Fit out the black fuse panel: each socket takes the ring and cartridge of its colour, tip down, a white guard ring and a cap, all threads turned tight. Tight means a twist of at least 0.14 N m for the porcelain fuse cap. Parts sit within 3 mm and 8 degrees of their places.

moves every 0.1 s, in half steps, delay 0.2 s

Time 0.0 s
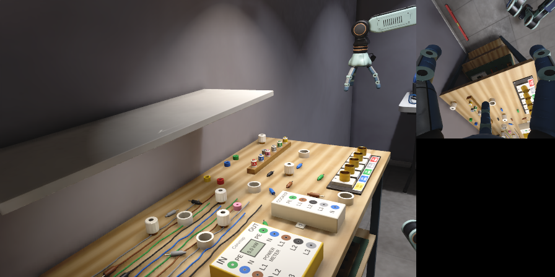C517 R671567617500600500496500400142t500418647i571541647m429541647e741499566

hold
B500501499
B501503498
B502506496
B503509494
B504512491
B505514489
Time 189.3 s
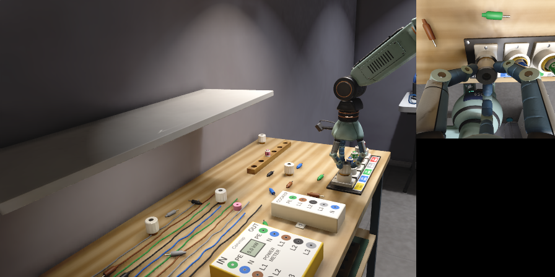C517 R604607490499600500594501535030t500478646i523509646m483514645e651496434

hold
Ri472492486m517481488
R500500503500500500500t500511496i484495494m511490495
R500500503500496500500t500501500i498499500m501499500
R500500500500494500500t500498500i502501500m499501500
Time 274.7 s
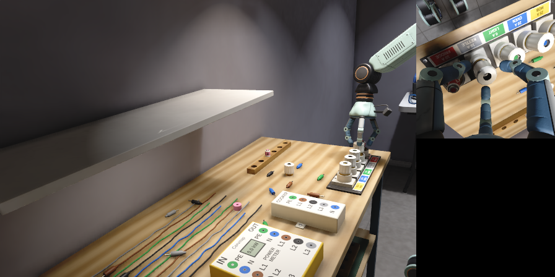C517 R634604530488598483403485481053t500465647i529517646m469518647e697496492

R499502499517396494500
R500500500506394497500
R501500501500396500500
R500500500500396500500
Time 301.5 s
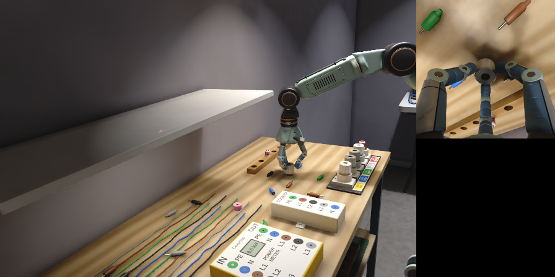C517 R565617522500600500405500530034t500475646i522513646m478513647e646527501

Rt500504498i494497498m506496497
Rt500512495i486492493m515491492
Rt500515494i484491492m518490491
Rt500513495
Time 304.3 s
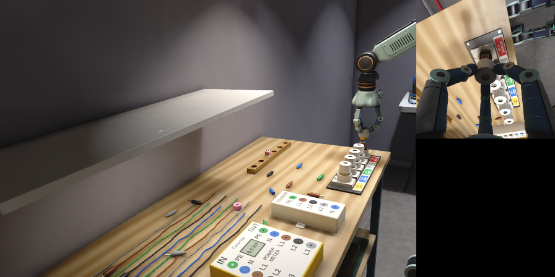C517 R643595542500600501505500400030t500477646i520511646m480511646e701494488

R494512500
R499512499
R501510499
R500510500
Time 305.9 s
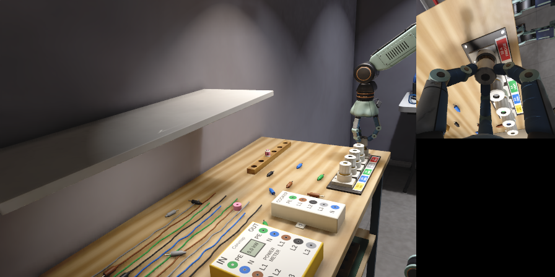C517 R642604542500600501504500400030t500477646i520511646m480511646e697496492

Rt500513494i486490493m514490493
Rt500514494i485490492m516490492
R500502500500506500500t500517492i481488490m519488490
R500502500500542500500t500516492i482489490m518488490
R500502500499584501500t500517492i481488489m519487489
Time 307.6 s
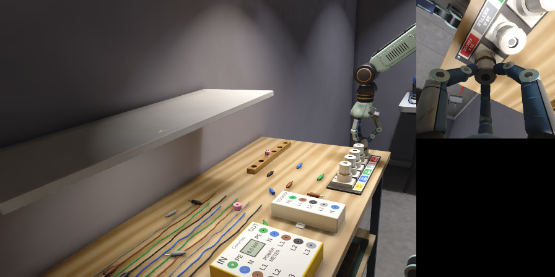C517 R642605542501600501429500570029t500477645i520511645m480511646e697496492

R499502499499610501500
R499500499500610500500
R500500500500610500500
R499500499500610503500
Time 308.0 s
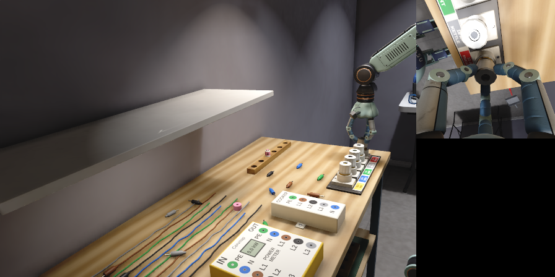C517 R642605542501600501504499600029t500477645i520511645m480511646e697496492

R499500499500610503500
R499500501501610501500
R497502500500610500500
R497500500501610501500
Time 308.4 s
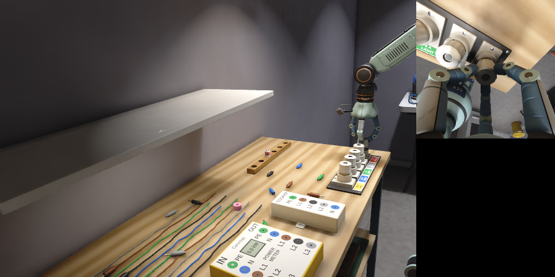C517 R642605542501600500576499565029t500477645i520511645m480511646e696496492

R499500501501610501500
R500502500501608501500
R499500501500592503500
R499500501499570501500
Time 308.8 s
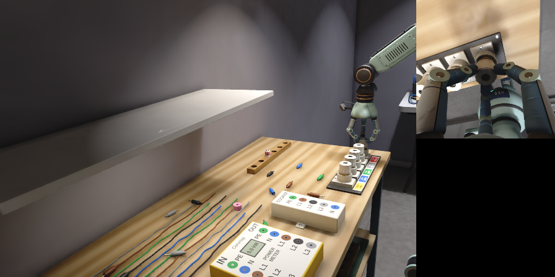C517 R642606542501600500600499498029t500478645i520511646m480511646e696496492

R499500501500540500500
R499500501501514499500
hold
hold
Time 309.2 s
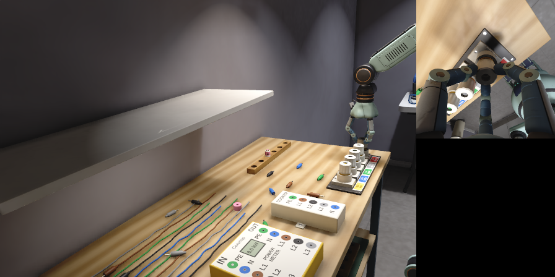C517 R642606542501600500590499455029t500478645i520511646m480511646e696496492

R500500500501496501500t500514494i483489491m517488491
R500500500501492501500t500506498i493496497m507495497
R500500500500490500500t500499500i501500500m499500500
R499502501500484500500t500497500i502501500m498502500
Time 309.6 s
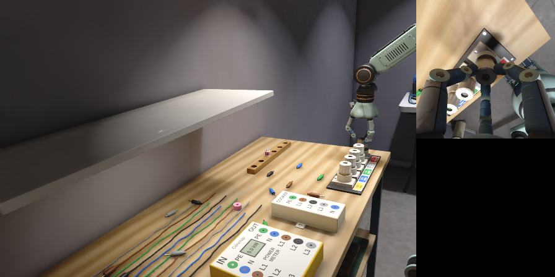C517 R642606542500600500591500458030t500477646i520511646m480511646e697496492

R500502500500448500500t500497500i503501500m497502500
R500500500500406500500
R500500500500388500500
R500500500499384499500t500499500i501501500m498501500
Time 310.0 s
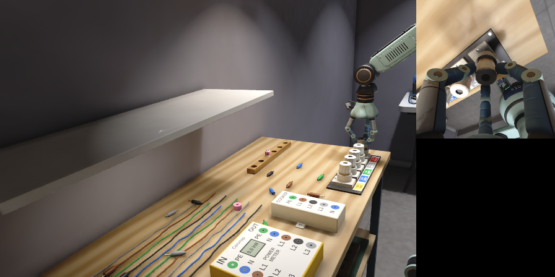C517 R642606542500600500599500485037t500474646i523513646m477513646e696496492

R501500499499386499500t500498500i501501500
R501500499500384500500i501501501
R500500500500386500500t500498501i501501501
R500500500500384500500
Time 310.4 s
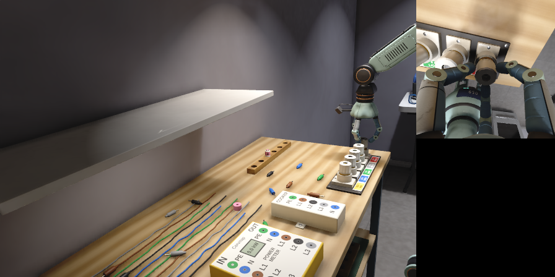C517 R642606542500600500568500574040t500472646i524514646m475514646e696496492

R500500500499386499500
R500500500499384499500m499501501
R500500500500384500500
R500500500500384500500
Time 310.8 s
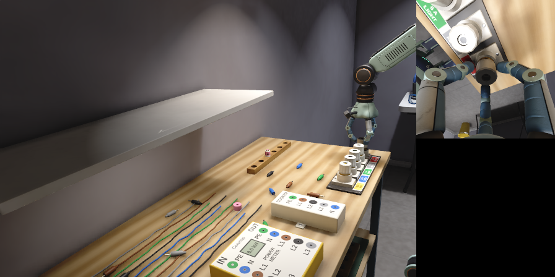C517 R642606542501600500488501599042t500471647i525515647m475514646e696496492

R500500500499384499500
R500500500499384499500
R500500500500386500500
R500500500500386500500
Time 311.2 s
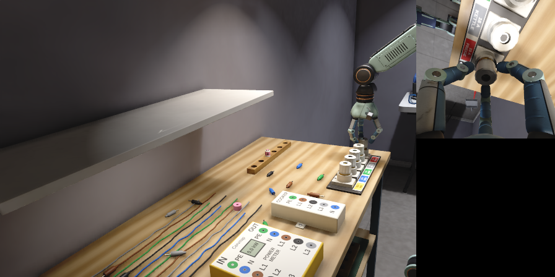C517 R642606542501600500416501554043t500471647i525515647m474515647e696496492

R500500500499384499500
R500500500499384499500
R500500500500384500500
R500500500500386500500
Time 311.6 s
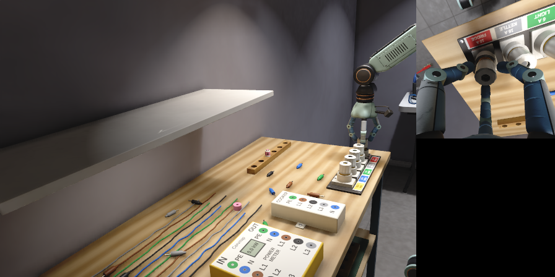C517 R642606542501600500402501481043t500471647i525515647m474515647e696496492

R500500500500384500500
R500500500500384500500
R500500500500384500500
R500500500500384500500
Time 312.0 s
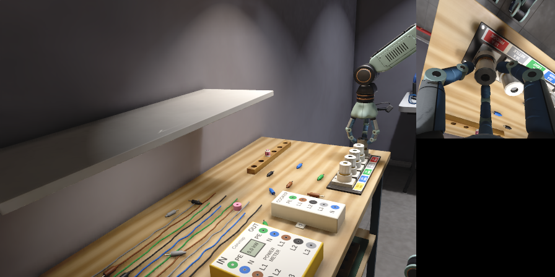C517 R642606542500600500461501408043t500471647i525515647m474515647e697496492

R500500500500386500500
R500500500501392499500
R500500500501432499500
hold
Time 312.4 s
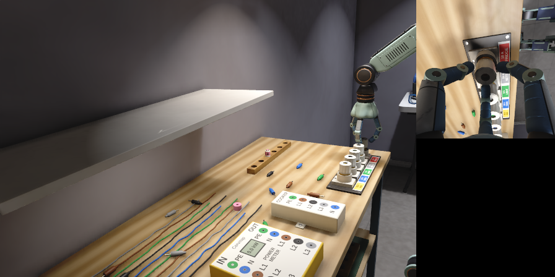C517 R642606542500600501543501410043t500471647i525515647m474515647e697496492

hold
hold
R500500500500504500500t500506500i495497500m505497500
R500500500500506500500
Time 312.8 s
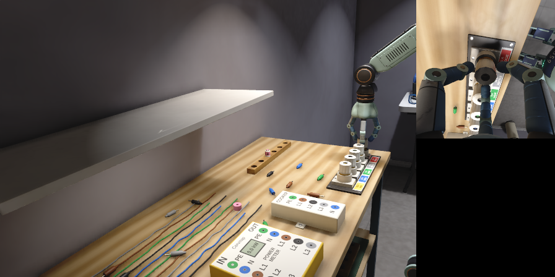C517 R642606542500600501553501415043t500471647i525515647m474515647e697496492

R500500500500508500500t500506500i495497500m505497500
R500500500500516500500t500501500i495497500m505497500
R500500500499550501500i499500499m505497499
R500502500499588501500t500506498i493497497m506496497
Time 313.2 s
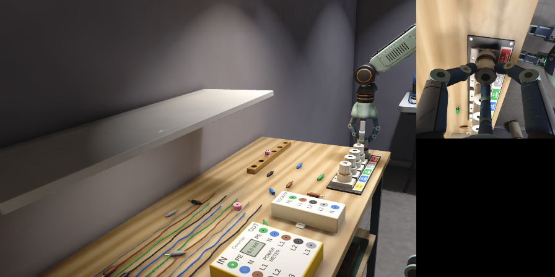C517 R642606542500600501546501411033t500475647i521512648m479512647e697496492

R500502500500606500500t500514494i484492492m514491492
R500500500500610500500t500521491i476487487m522487487
R500500500501610501500t500521490i475486485m524486486
R500500500501608501500
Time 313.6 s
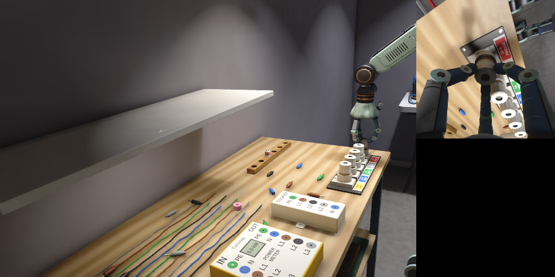C517 R642606542500600500474501403030t500477647i520511646m481511646e696496492

R500500500500610503500
R500500500500610503500
R500500500500610500500m523485486
R499500499500610500500
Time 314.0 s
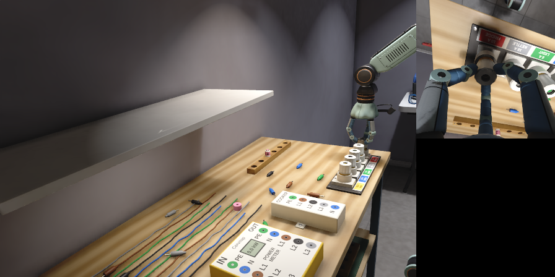C517 R642606542500600501412500453029t500478646i520511646m481512646e697496492

R499500499500610503500
R500500500500610503500
R500500500501610501500
R500500500500610500500
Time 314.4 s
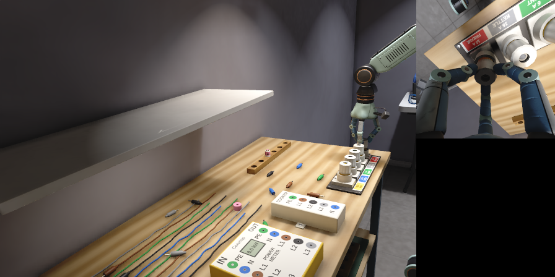C517 R642606542500600501406500534029t500478646i520511646m480511646e696496492

R500500500500610503500
R500500500500610503500
R500498500501610501500
R500500500501608501500
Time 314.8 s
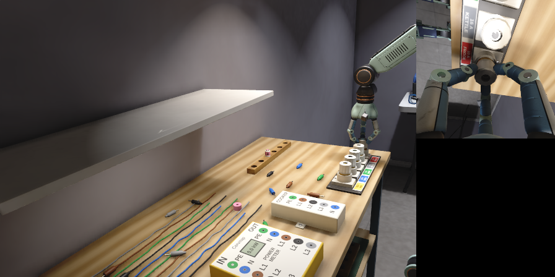C517 R642606542500600501462499593029t500478646i520511646m480511646e696496492

R500500500501610501500
R500498500501612501500
R500500500501610501500
R500500500500610503500
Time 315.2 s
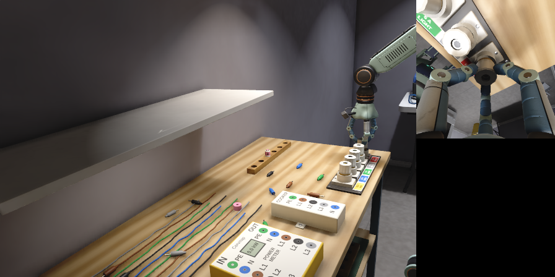C517 R642606542501600501543499590029t500478646i520511646m480511646e696496492

R500498500500610503500
R500500500500610500500
R500500500500610500500
R500498500501606501500
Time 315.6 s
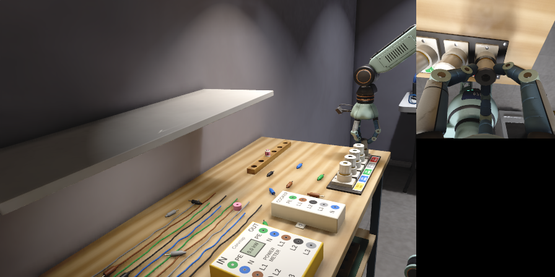C517 R642607542501600500595499530029t500478646i520511646m481511646e696496493

R501500499501594501500
R500500500500574500500
R500498500500542500500t500517492i479488489m520487488
R500498500500514500500t500515494i481489491m518488490
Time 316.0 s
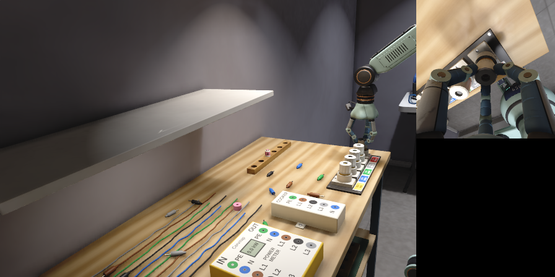C517 R642607542500600500592500462029t500478646i520511646m481511646e696496493

Rt500514494i483490491m517489491
hold
Rt500511496i486492494m513491494
R500500500501496499500t500504498i495497498m504497498
R500500500501492499500t500499500i501500500m499500500
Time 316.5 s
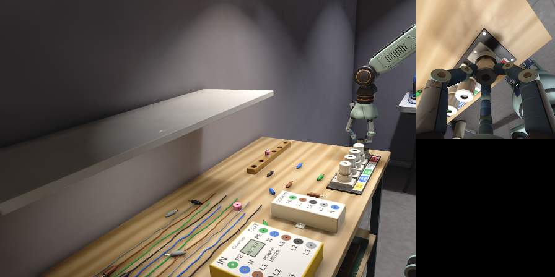C517 R642607542500600500590500456030t500477646i520511647m480512646e696496492

R500500500500492500500t500497500i503501500m498502500
R500500500499486501500t500495500i504502500m496503500
R500500500500448500500t500494500i505503500m495503500
R500500500500406500500t500497500i503502500m497502500
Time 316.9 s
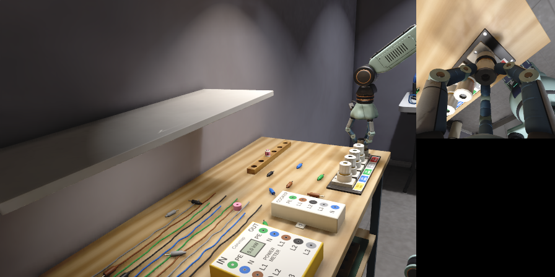C517 R642606542501600501592500460034t500475647i522513647m478512647e696496492

R499500499500388500500
R500500500500386500500
R501500499500386500500
R501500499500386500500
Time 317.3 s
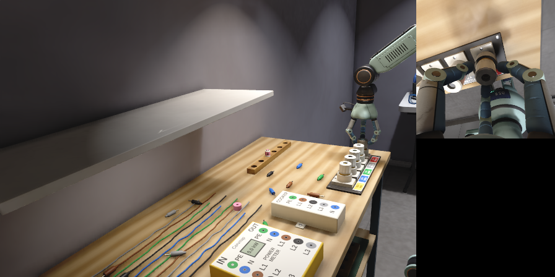C517 R642606542500600501598500518043t500470647i526515647m475515647e696496492

R500500500501386499500
R500500500501386499500
R500500500499384499500
R501500501499384499500
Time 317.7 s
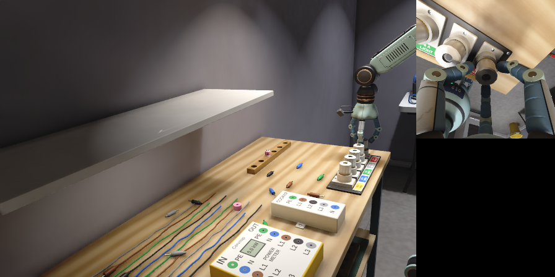C517 R642606542500600501550499587043t500470647i526515647m475515647e696496492

R500500503500384500500
R500500500500386500500
R500500500500386500500
R500500500500386500500
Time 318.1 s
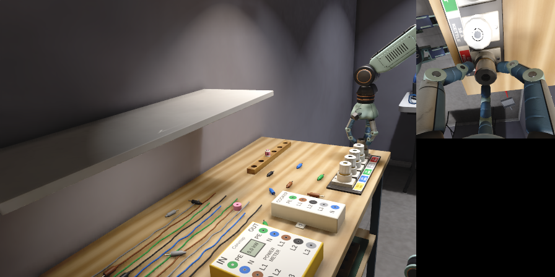C517 R642606542500600500456500590043t500470647i526515647m475515647e696496492

R500500500500386500500
R500500500501386499500
R500500500501386499500
R499500499499384499500
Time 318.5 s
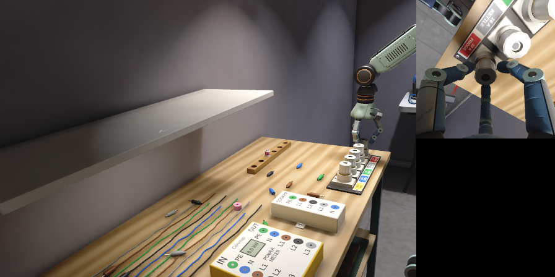C517 R642606542499600500406500535043t500470647i526515647m475515647e696496492

R500500500499384499500
R499500501500386500500
R500500500500384500500
R500500500500384500500
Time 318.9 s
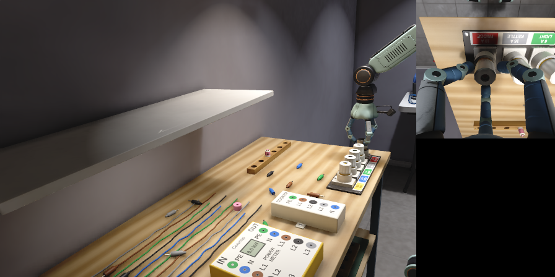C517 R642606542501600499419500442043t500470647i526515647m475515647e696496493

R500500500500384500500
R500500500500384500500
R500500500500386500500
R500500500501394501500
